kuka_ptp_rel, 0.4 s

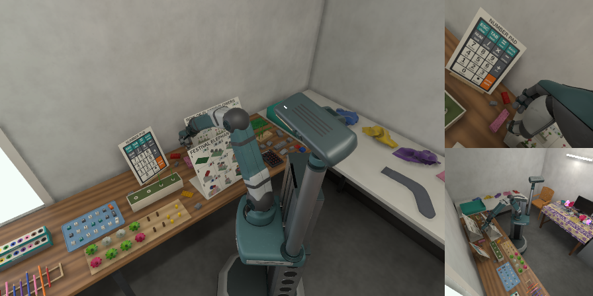R joints 49 21 107 15 0, 447 -420 216, 0 0 -100, 65 -76 0, 25, tips 15 27 124, 24 67 125, 7 67 125. Torso joints 625. Base. Camera 151 690 1192, 6 -75 -66, -100 -6 -3

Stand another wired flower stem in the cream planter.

PTP_REL {A1 9.58, A2 1.32, A3 -2.19, A4 1.02, A5 -0.20}
